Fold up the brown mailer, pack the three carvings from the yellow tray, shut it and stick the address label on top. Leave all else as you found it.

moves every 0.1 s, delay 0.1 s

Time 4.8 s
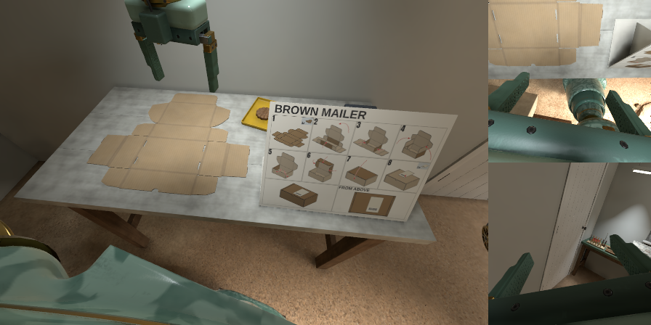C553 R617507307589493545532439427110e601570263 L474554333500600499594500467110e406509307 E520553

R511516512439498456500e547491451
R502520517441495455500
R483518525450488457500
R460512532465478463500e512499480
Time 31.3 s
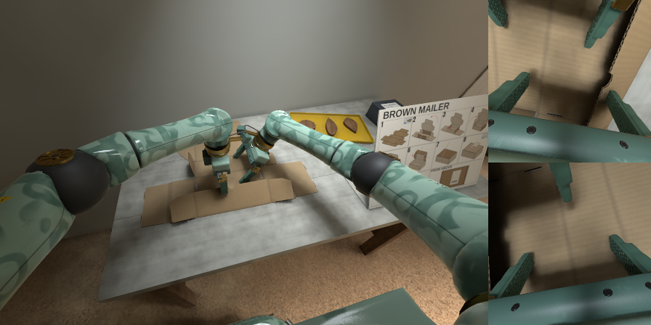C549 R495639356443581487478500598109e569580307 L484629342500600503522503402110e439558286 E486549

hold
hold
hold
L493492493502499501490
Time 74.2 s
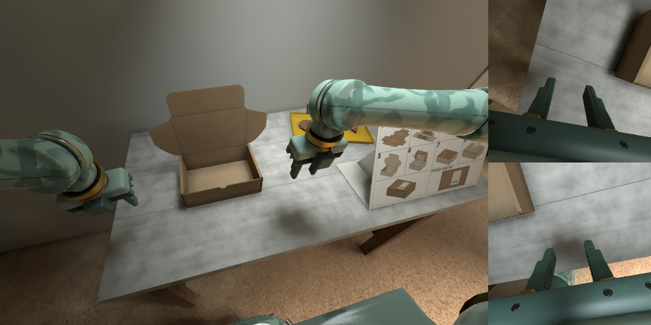C549 R541601320498600508597500526042e611545300 L427607300493598521593499536044e379525251 E486549

R530492472493501498500 L458497448497495500503e471521431
R517496484 L457497449497495499500e478527423
R506498494498500499503 L456498449497495499503e487528417
L457498449497495500500
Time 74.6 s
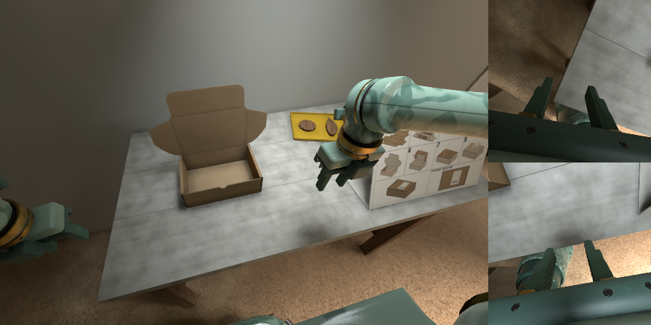C549 R552598311500600501597500525042e621542289 L409605279493598518590498543050e366533220 E486549

L458497449496495500503
L458498449496495500500
L459498450497495500500
L466498457497496500500e527525445
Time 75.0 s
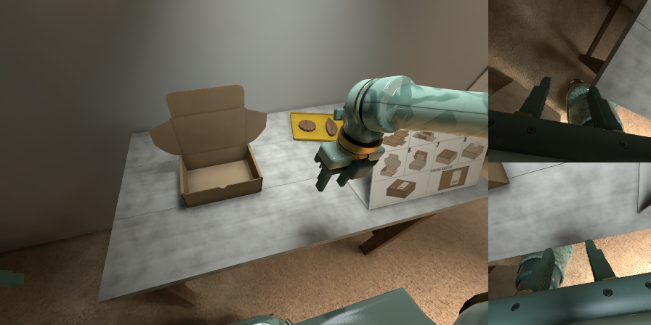C549 R552598311500600500597500525045e621542289 L391604257493599514587499549053e370547184 E486549

L474499466498497500500
L485500481498498500500
L494500493498499500503
hold
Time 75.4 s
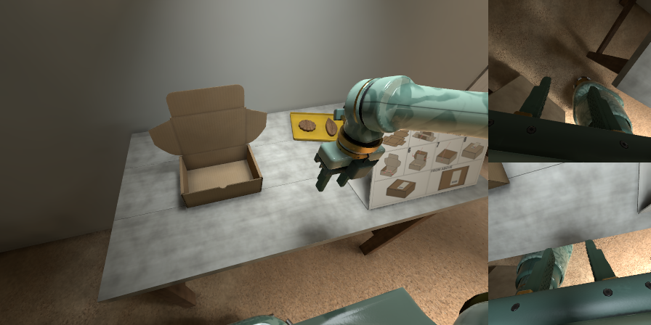C549 R552598311500600500597500525045e621542289 L381603246493599512585499552055e379554167 E486549

L500500500500500501500
R500500499
hold
hold
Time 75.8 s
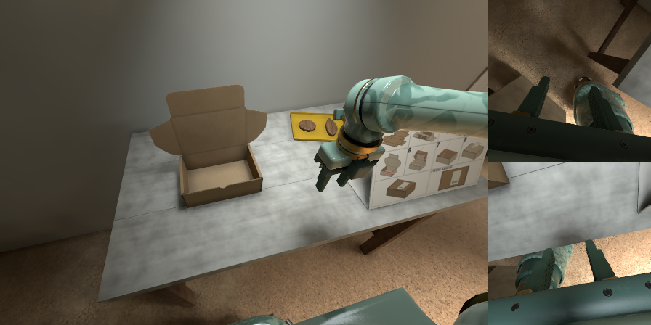C549 R552598311500600500597500525045e621542289 L381603246493599512585500552056e379554167 E486549

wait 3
R501499499 L500499499
hold
L500499499
hold
hold
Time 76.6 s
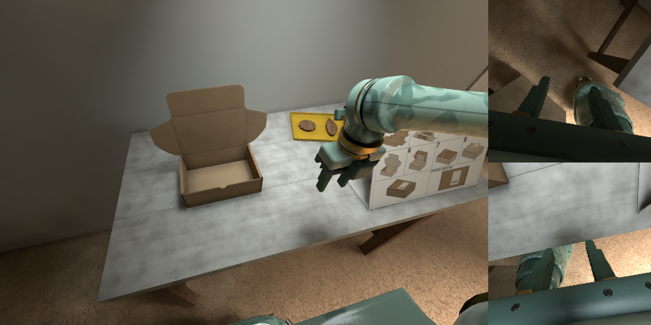C549 R552598310500600500597500525045e622542289 L381603246493599512585500552056e379554167 E486549

hold
B502496497
B505489491
B508481485
B510474478
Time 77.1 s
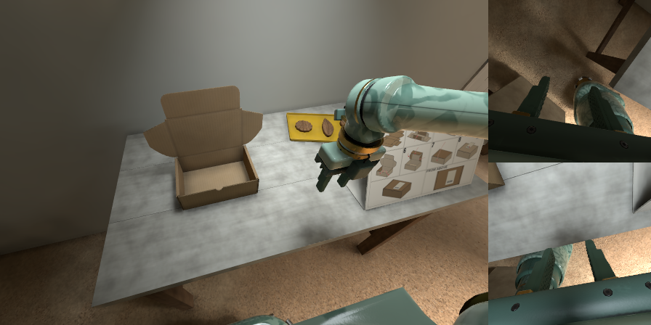C549 R552598310500600500597500525045e621542289 L381603246493599512585500552056e379554165 E486549

B513466472
B516460467
B518454462
R501500501 B520448457
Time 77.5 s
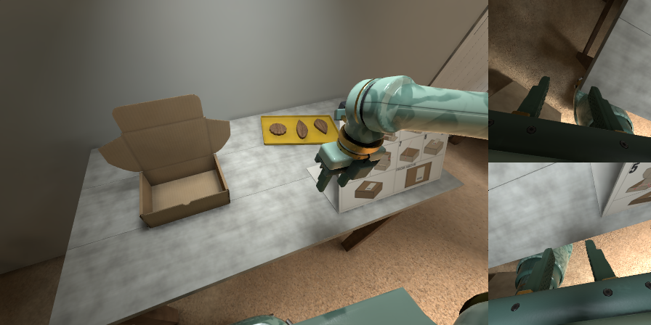C549 R552598310500600500597500525045e619542289 L381603246493599512585500552056e378554163 E486549

B522443454
B523439451
B523436448
B524435447
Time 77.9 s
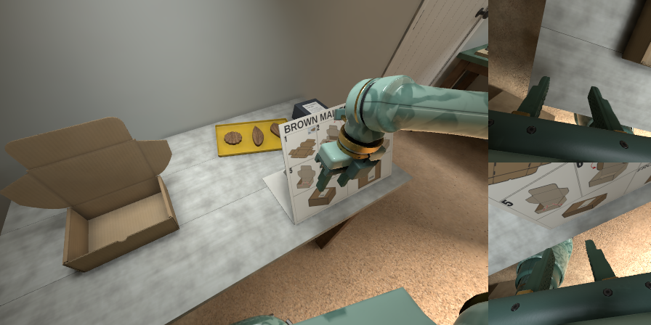C549 R552598310500600500597500525045e617542289 L381603246493599512585500552056e378554162 E486549

B524434447
B524435447
B524436448
B523438450
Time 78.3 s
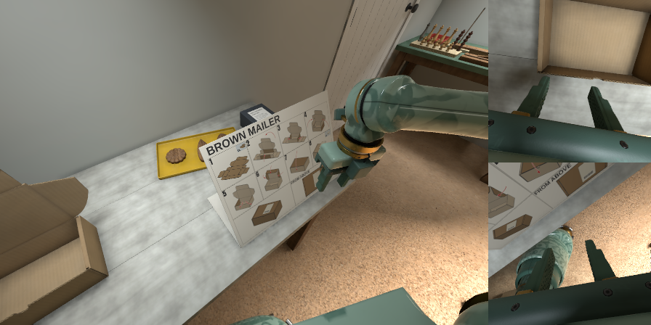C549 R552598310500600500597500525045e617542289 L381603246493599512585500552056e377554162 E486549

B522442452
B520447456
B519451460
B517457465
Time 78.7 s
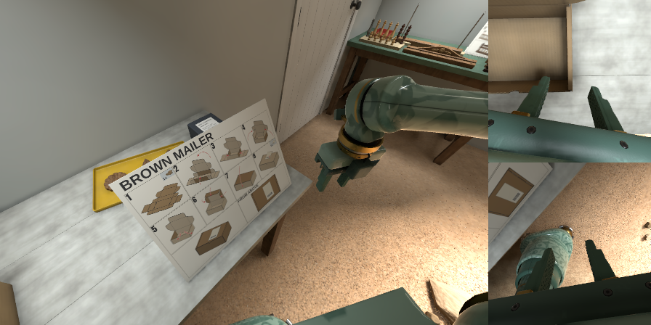C549 R552598310500600500597500525045e618542289 L381603246493599511585500552056e378554163 E486549

B514464470
B512471476
B509479483
B506486489
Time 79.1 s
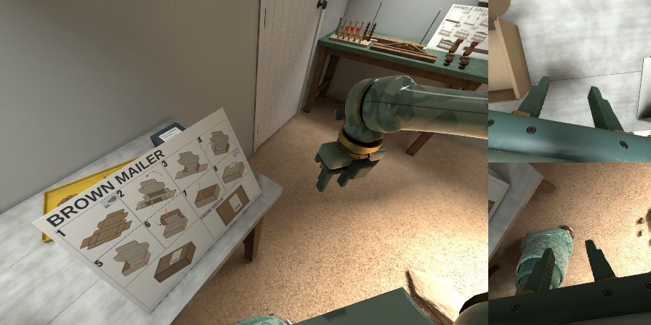C549 R552598310500600500597500525045e620542289 L381603246492599511585500552056e378554165 E486549

hold
hold
hold
hold
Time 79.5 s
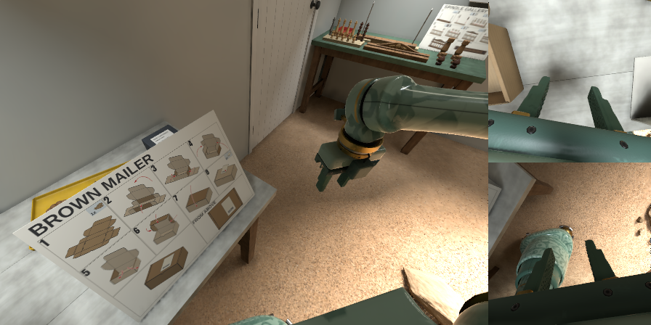C549 R552598311500600500597500525045e622542289 L381603246493599512585500552056e380554167 E486549

hold
hold
hold
hold
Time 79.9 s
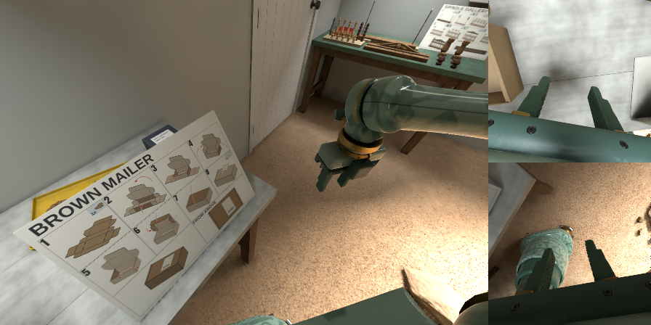C549 R552598311500600500597500525045e622542289 L381603246493599512585500552056e380554167 E486549

E513500
E538498
E571496
E602494
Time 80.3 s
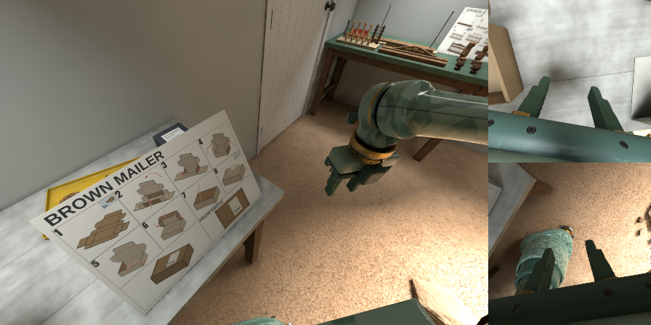C549 R559598306500600500599500517045e627542278 L383603256494599512590500545056e375554178 E491548

E628493
E644492
E649492
E643492
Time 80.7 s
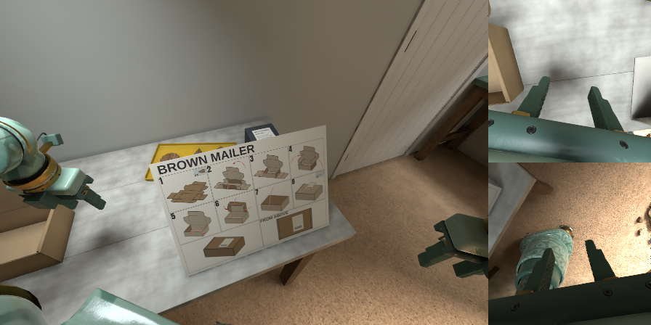C547 R592599264500600500593500463045e635543205 L417604313501599514600500491056e368555251 E522547

E627493
E600494
E565496
hold
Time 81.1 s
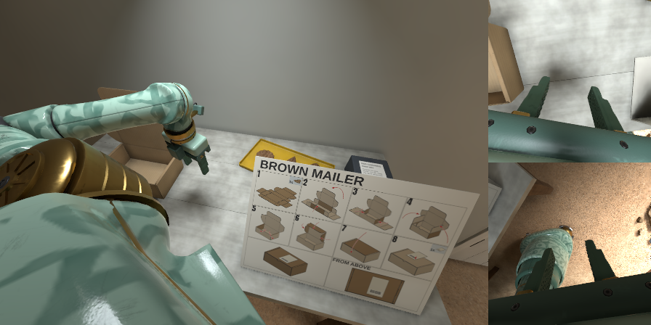C545 R599600212500600500561500421045e606543140 L473605344508599511581500442056e399556315 E553545

hold
hold
hold
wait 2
L502500501500500500504
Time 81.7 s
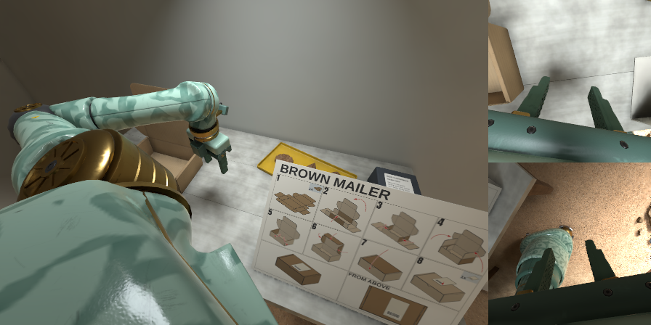C545 R598600205500600500555500416045e600543132 L482605346509599511577500436056e406556322 E557545

L513504509500501500500
L526508519500502500506
L538511528500503500500
L545513532500504500507
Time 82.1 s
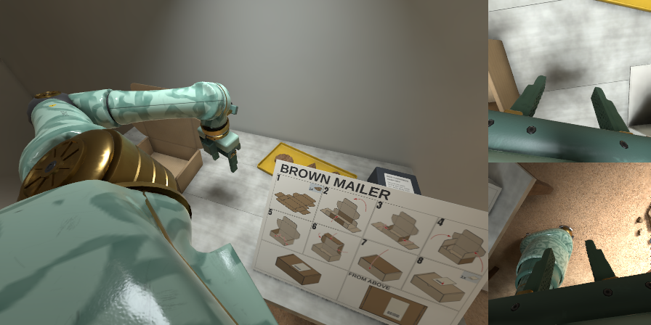C545 R598600205500600500555500416045e600543132 L490607351509599510575500434066e412553329 E557545

L547514534500504499500
L548514535501504499507
L549513535501505499500
L549514535501505499507
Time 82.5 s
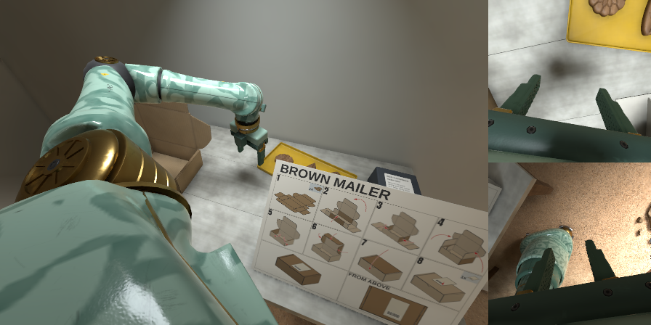C545 R598600205500600500555500416045e600543132 L510614366509599509571500430080e433543345 E557545

L549514535501504499500
L547513533501504499505
L541511529501503499500
L533509523501503499500
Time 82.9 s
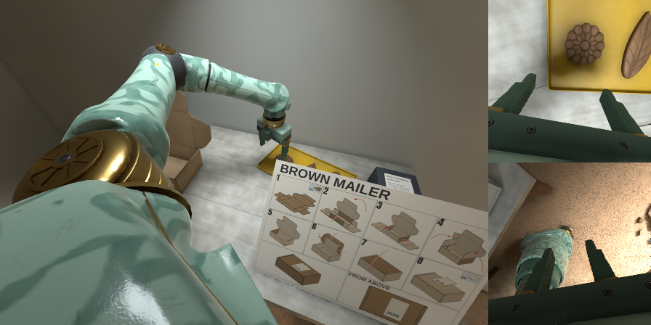C545 R598600205500600500555500416045e599543132 L531620381509599509567500426092e458539353 E557545

L519505513
hold
hold
L499499500500500499500
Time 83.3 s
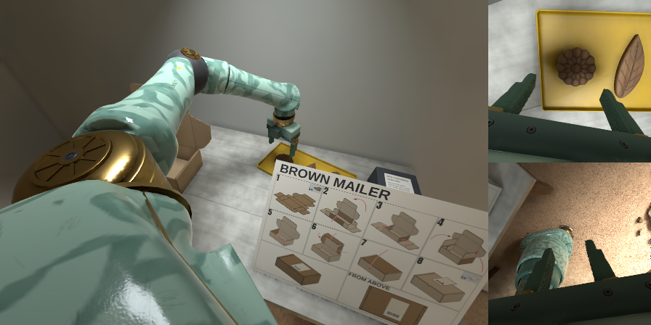C545 R598600205500600500555500416045e599543132 L538622386510599509565500424092e470541353 E557545

hold
hold
L505510501
L510521502500500500503
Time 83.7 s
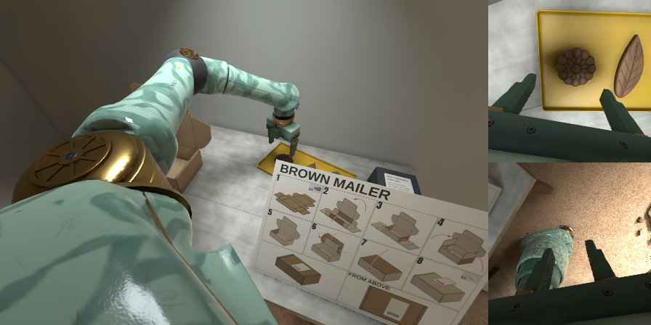C545 R598600205500600500555500416045e599543132 L538623386511599509565500424092e469541353 E557545

L512526502
L509525502
L504523501
L501519500
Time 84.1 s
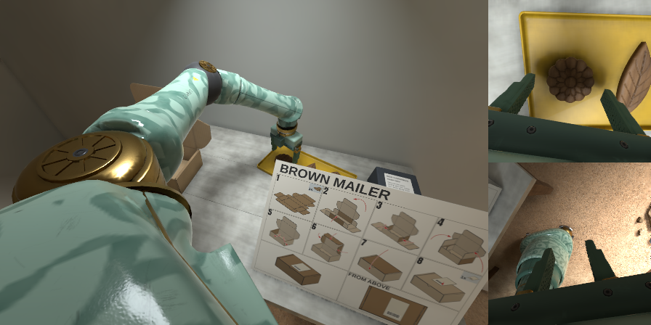C545 R598600205500600500555500416045e599543132 L542634387510599509565500424095e477547353 E557545

L500513500
L500508500
hold
hold
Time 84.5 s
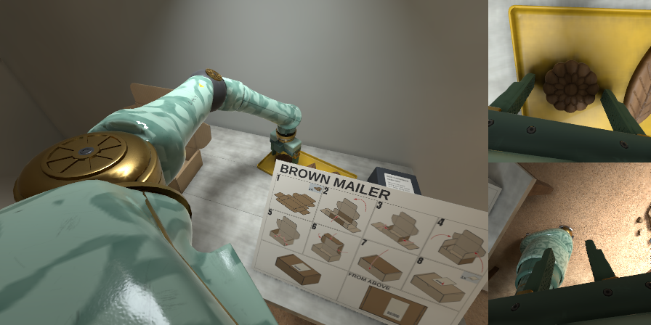C545 R598600205500600500555500416045e599543132 L543639387511599509565500424095e479551352 E557545

hold
L499500500500500500463
hold
hold
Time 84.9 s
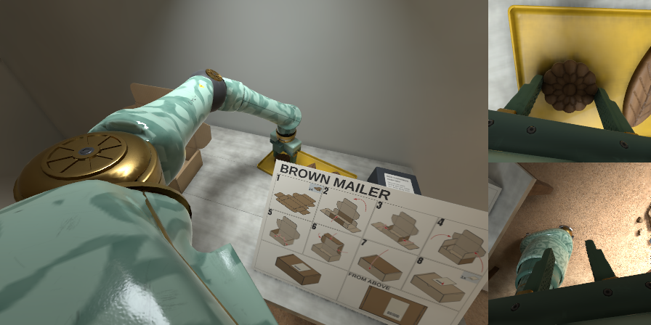C545 R598600205500600500555500416045e599543132 L542639387511599509565500424074e479551352 E557545

hold
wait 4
L500485499e497487501
L499469499e492480503
L494460496500499500500
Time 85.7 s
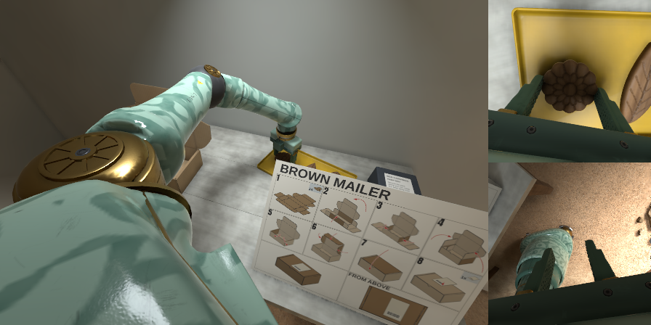C545 R598600205500600500555500416045e599543132 L543635386511599509565500424074e479549352 E557545

L486460491500497500500
L471468483500495500500
L458479474500493500500
L451486469499492500500
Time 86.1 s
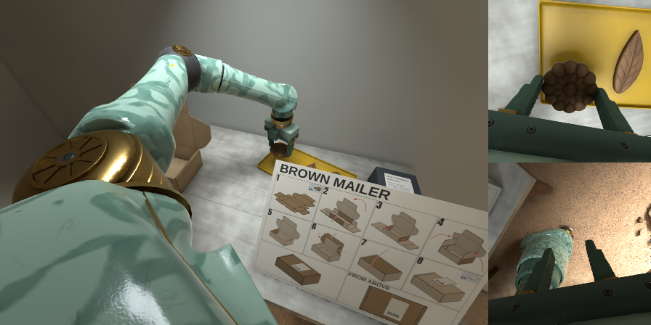C545 R598600205500600500555500416045e599543132 L533620381511599511569500428074e466540353 E557545

L449489468499491501500
L449489468499491501500
L449489469499491501500
L448490471499491501500
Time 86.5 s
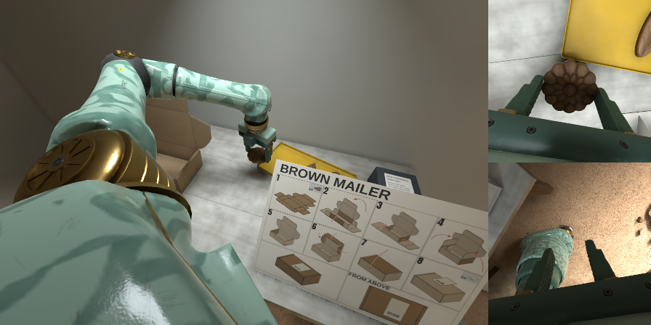C545 R598600205500600500555500416045e599543132 L511615367509599511578500438074e440541349 E557545

L446492473500491501500e445521466
L443494480500492500500e447523459
L441496489499492500500e451524453
L439498498499493501500e458521451
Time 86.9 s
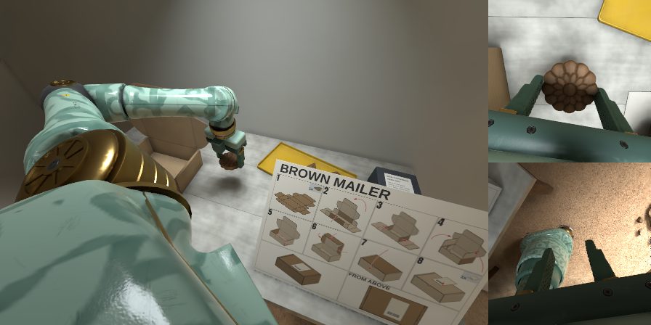C545 R598600205500600500555500416045e599543132 L488612358508599512585499448074e416550334 E557545

L439501504500494501500e467516452
L439503508500494502500e472512454
L438503511500494501500e479512457
L439503512500494501500e484511461
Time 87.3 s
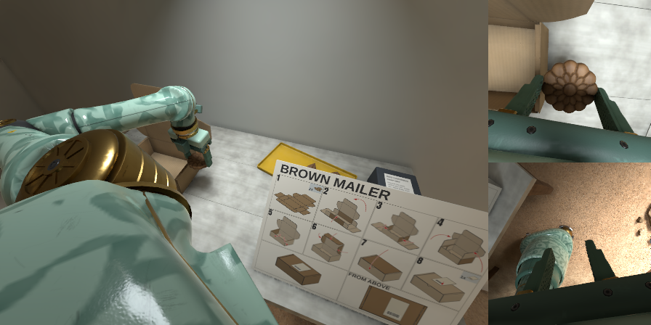C545 R598600205500600500555500416045e600543132 L462612360507599513590499456074e401558313 E557545

L439503511500495501500e488509465
L439502511500495501500e492508471
L440502511500494501500e495508477
L448502509500495501500e497505484
